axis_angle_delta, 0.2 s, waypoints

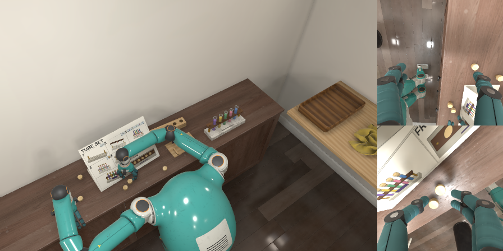R 396 175 878, 0 1 -100, -57 -82 -1, 42, tips 0 -30 146, 12 29 147, -12 29 147. L 298 502 977, 0 -1 -100, 100 1 0, 126, tips 0 75 145, 12 -74 147, -12 -74 147. Base. Camera -480 374 2382, 52 -37 -77, -56 -83 2

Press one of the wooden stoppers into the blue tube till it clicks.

right position: 0.0 0.2 0.0; rotation: 0.00 0.01 1.00 7.6; gripper: 4.2; thumb: 0.0 0.0 0.0; index: 0.0 0.0 0.0; middle: 0.0 0.0 0.0
left position: 0.0 0.0 0.0
base: 0.0 0.0 0.0
